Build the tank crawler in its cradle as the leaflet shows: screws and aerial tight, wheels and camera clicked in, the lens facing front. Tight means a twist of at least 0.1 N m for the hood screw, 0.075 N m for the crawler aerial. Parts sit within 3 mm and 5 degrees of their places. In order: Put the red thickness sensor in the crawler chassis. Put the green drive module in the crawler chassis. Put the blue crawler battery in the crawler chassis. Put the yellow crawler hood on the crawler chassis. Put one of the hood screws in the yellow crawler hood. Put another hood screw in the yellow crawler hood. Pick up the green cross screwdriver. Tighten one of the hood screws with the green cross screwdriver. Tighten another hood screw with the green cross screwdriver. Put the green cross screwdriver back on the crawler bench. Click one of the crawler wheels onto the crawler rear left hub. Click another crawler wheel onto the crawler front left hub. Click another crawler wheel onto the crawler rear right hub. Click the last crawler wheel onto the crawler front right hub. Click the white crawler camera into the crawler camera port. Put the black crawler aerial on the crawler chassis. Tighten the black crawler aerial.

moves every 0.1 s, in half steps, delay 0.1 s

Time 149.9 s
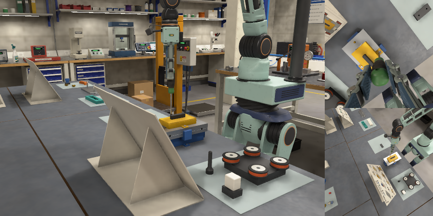C514 R507540545500600500490500599031e581427565

R500500500500536500500
R500500500500542500500
R500500500500538500500
R499500503500530500500
R499500503500516500500
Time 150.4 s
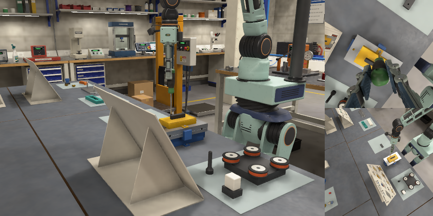C514 R507540545500600500521500598031e582427564

hold
hold
R500498500500512500500
R500498500500526500500
R500500500500536500500
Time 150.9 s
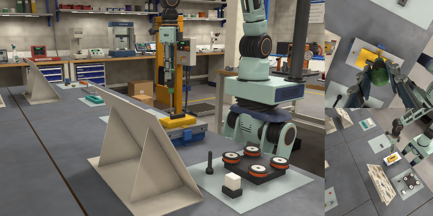C514 R507540546500600500532500595031e582428564

R501500502500542500500
R501500502500538500500
R503500501500530500500
R502500499500516500500
hold
